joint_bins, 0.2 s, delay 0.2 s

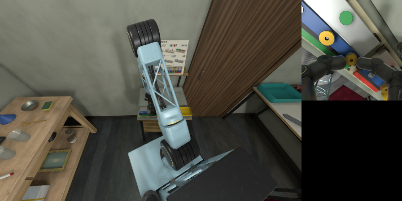R joints -2 42 -13 134 53 4 10, 511 -101 48, 4 -10 -99, 34 -93 11, 17, tips 0 -22 158, 30 94 176, 0 18 161, -30 95 176. Torso joints 611. Camera 9 171 936, 57 -27 -78, -43 -90 0

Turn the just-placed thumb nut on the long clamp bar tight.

128 128 128 128 128 128 128 31 128 122 131 128 128 128 128 137 133 128 128 128 128
